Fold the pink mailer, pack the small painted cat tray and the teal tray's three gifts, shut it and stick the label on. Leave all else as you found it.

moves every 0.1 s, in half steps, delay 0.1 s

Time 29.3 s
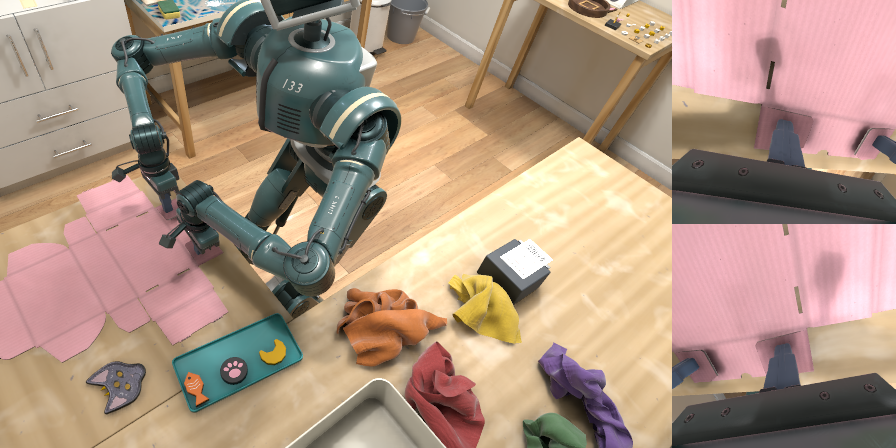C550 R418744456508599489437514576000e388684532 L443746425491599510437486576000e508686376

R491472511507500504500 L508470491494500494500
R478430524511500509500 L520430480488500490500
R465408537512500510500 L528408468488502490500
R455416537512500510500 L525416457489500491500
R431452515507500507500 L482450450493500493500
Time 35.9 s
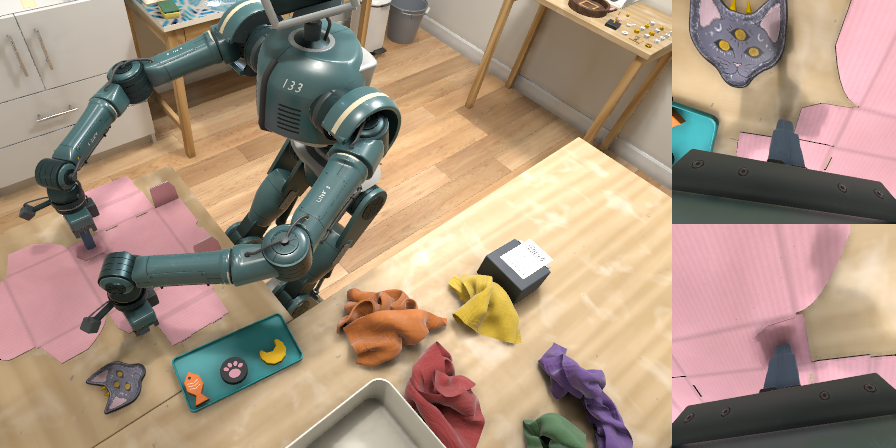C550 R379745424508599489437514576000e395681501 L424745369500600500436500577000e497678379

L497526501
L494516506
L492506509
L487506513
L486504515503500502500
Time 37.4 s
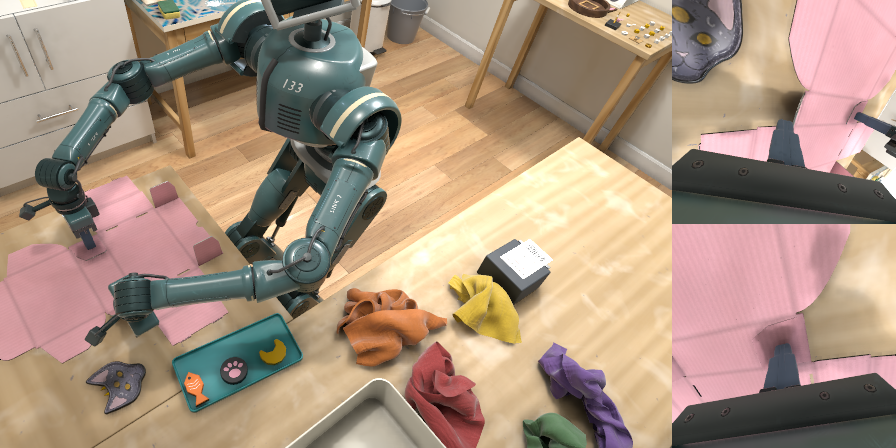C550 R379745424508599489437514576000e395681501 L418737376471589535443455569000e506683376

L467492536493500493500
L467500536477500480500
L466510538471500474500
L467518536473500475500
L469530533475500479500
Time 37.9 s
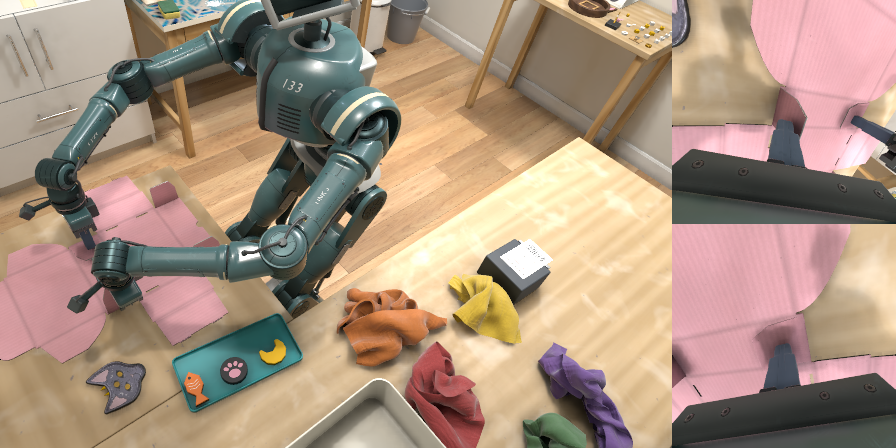C550 R379745424508599489437514576000e395681501 L409736388481595523439470573000e495680381

L473540530479500481500
L481546521
L490546512498500496500
L495532504
R502508501 L498508499498500499500
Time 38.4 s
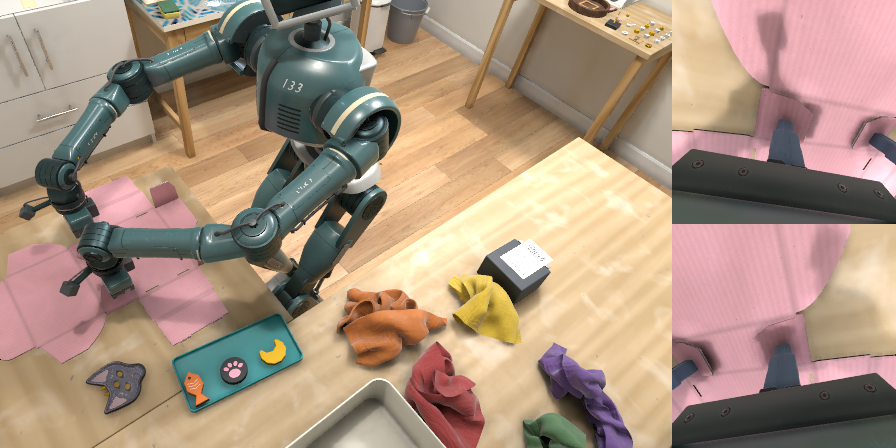C550 R379745424508599489437514576000e395681501 L404746393491599511437486576000e482681390

R494474510508500503500 L507474493493500496500
R483436520512500508500 L515436488489500491514
R471410531511500512500 L513422501489500491500
R469418544511500509500 L508438522493500493528
R471448564508500505500 L507458533494500494500
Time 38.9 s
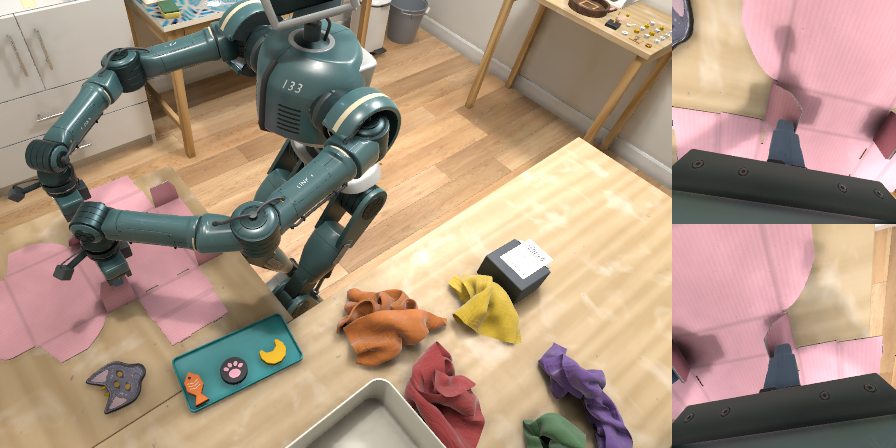C550 R376734428503600496436505577000e392674503 L406735393496600504436495577000e482674389

R479478581 L511472535494500494540
R485498593502500501500 L516492539497502498540
R489508595 L521510542498502499540
R489514595 L525524542500500500540
R487520594 L525528542500498500540
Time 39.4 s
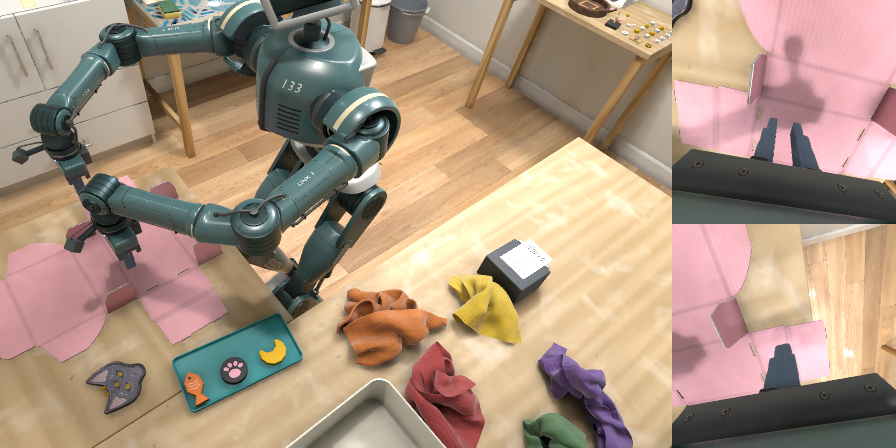C550 R370728453499600500436500577000e386670524 L410730404500600499436500577024e483672388

R488532590 L525528542501500498539
R486544584 L524528544501500498540
R486554577 L524530540500500500534
R487556568 L523530534500500500539
R490536541 L516526522
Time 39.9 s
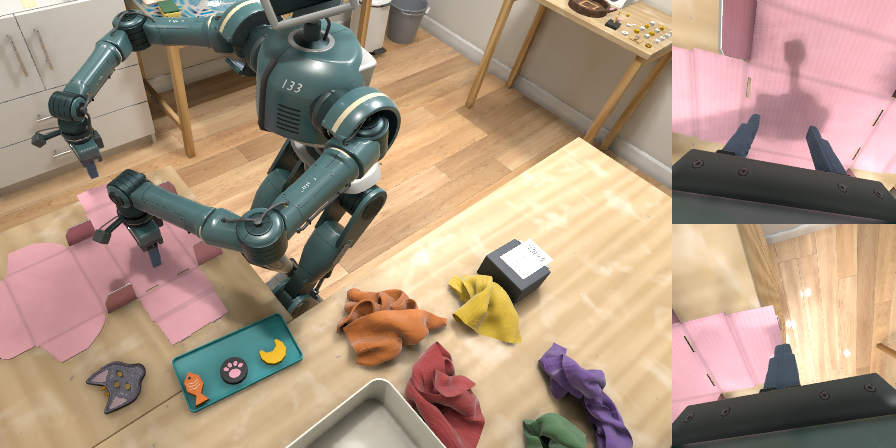C550 R367739476500600500436500577000e386673547 L418738415500600499436500577069e486676386

R496512514e502498508 L510524511502500501534
Re498490496 L508524503
L507522500
L503514499
hold
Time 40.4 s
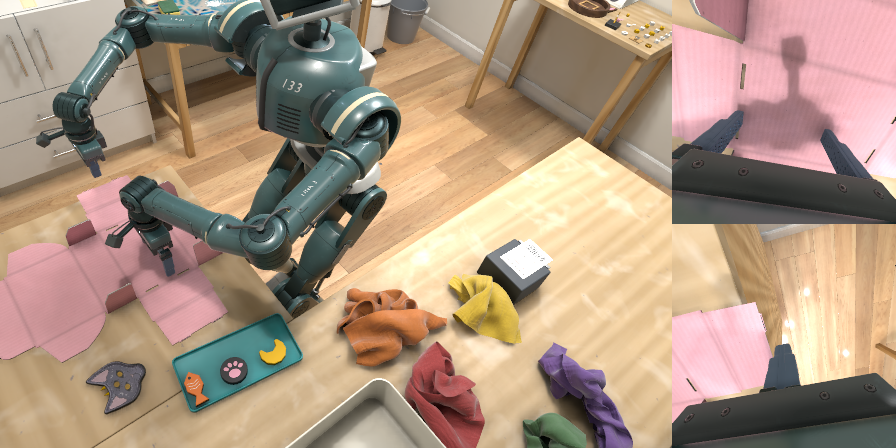C550 R366742480500600500436500577000e387673551 L420745418500600500436500577108e487680386

hold
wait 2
L502500501
L501498503
hold
hold
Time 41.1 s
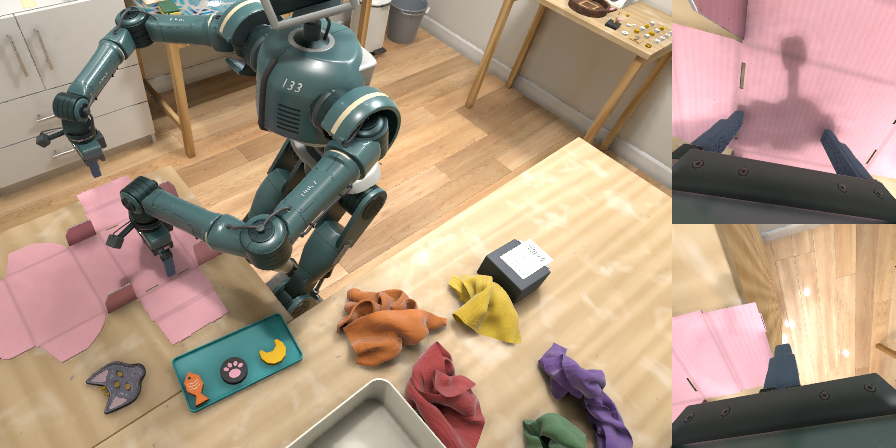C550 R366742480500600500436500577000e387673551 L420745418500600500436500577108e487680386

hold
R501512498 L501520503497500498500
R504522498 L501538503494500494500
R504526498 L499528502496500495500
R505524496 L501522498
R508516488
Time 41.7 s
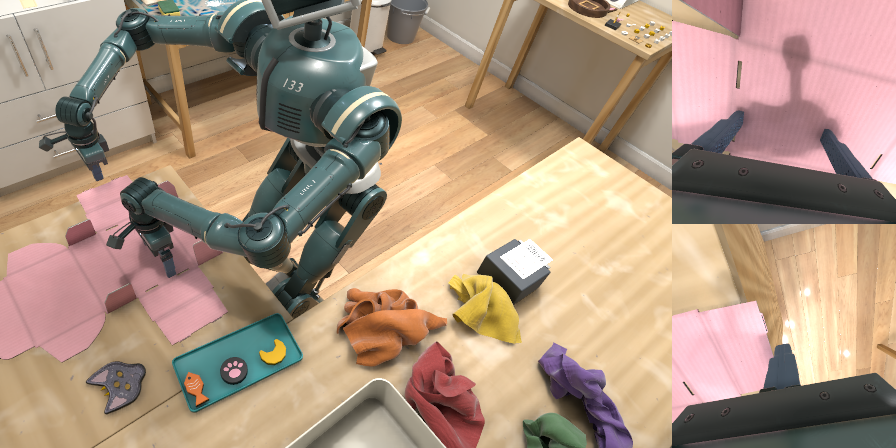C550 R367745479499600500436500577000e387675550 L420747418501600499436501577107e486681387

R512504482498500499500
R510490485493500493500
R506480490485500486500
R510472488478500479500 L500522500
R513468484473498475500
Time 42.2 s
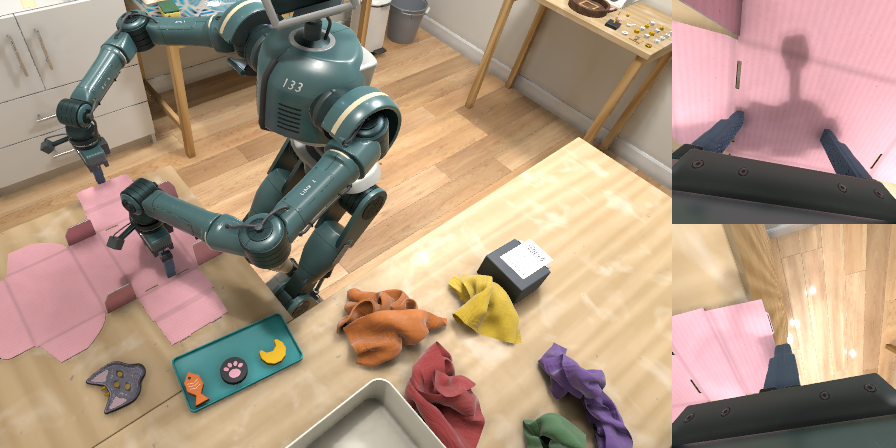C550 R368745478502600496437504577000e387675551 L420747418500600499436501577107e486681387

R516470479471498474500
R520474477471498474500
R523478472470500473500
R525480469471500474500
R531480463482498484500
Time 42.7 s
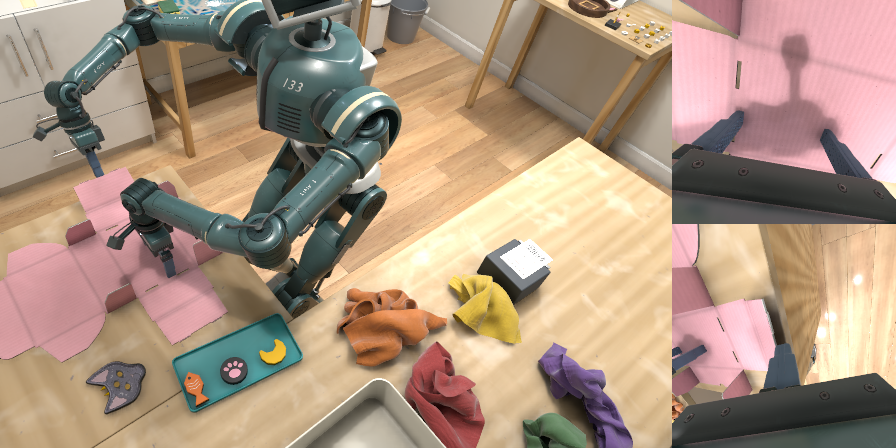C550 R371736474524592469442539571000e389676558 L420747418500600499436501577107e486681387

R533480460
R535478456502500501500
R533476460508500505500
R533472460508500505500
R534474458505500503500
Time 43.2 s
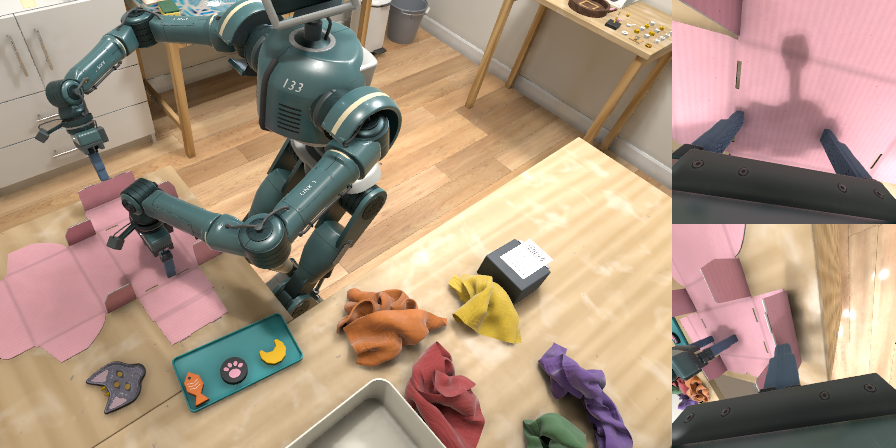C550 R380728464528589465443545569000e388675554 L420747418500600499436501577107e486681387

R534478455
R535484453
R536490452500500500500
R538496453
R538504453e497498460
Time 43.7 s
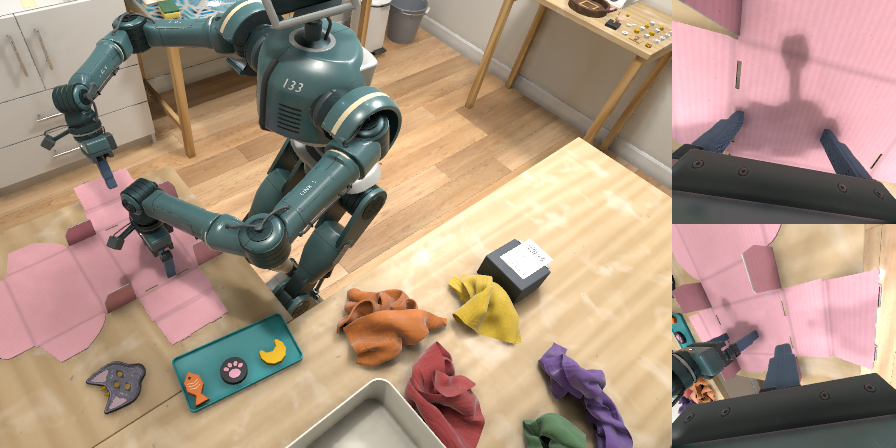C550 R389723453527591467442542570000e386674544 L420747418500600499436501577107e486681387

R536512454
R533522457
R524524466502500501500
R510486485509500508500
R493440503518500516500
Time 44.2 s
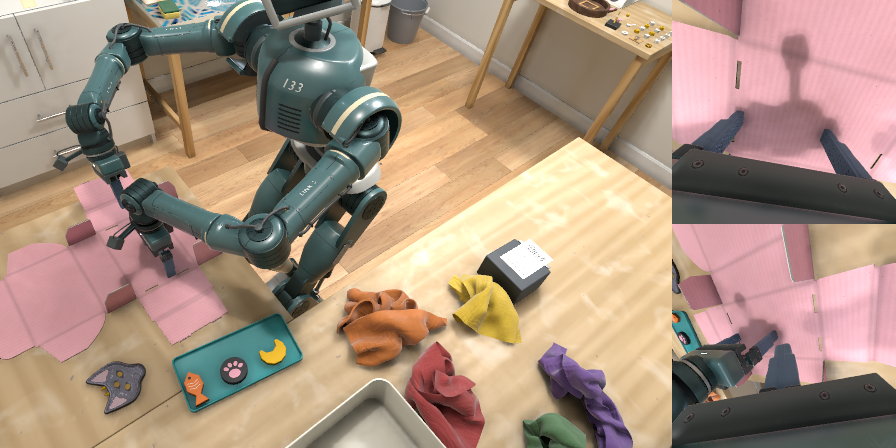C550 R400726440526591468442541570000e386676533 L420747418500600499436501577107e486681387

R488420511523500520500
R489424510523500520512 L504516498495500497488
R494450498521500516500 L517482492498500499500
R501476487516500513526 L535444482501500498479
R510494480512500510500 L547420483502500501500
